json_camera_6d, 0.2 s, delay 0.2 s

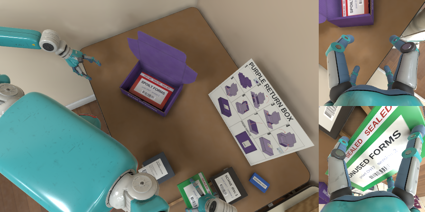R 177 407 835, -12 30 95, -90 38 -23, 123, tips 0 -68 124, 93 0 111, 0 68 124, -96 0 109. L -342 -181 974, 50 40 76, 13 84 -53, 100, tips 0 57 123, 57 0 124, 0 -56 123, -56 0 123. Base. Camera 1018, -1 -33 -94
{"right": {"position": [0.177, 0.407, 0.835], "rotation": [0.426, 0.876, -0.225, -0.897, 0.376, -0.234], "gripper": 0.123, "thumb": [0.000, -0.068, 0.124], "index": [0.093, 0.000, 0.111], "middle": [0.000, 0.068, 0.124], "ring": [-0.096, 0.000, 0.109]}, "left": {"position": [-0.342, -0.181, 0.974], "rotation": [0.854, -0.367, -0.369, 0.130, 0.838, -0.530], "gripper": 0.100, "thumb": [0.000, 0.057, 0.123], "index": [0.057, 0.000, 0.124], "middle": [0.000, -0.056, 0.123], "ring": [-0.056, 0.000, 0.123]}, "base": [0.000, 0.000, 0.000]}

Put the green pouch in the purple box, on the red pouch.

{"right": {"position": [0.143, 0.321, 0.843], "rotation": [0.491, 0.853, -0.176, -0.812, 0.375, -0.447], "gripper": 0.108, "thumb": [0.000, -0.044, 0.128], "index": [0.087, 0.000, 0.116], "middle": [0.000, 0.030, 0.128], "ring": [-0.092, 0.000, 0.112]}, "left": {"position": [-0.342, -0.181, 0.975], "rotation": [0.854, -0.367, -0.369, 0.131, 0.837, -0.531], "gripper": 0.100, "thumb": [0.000, 0.057, 0.123], "index": [0.058, 0.000, 0.123], "middle": [0.000, -0.057, 0.123], "ring": [-0.057, 0.000, 0.123]}, "base": [0.000, 0.000, 0.000]}
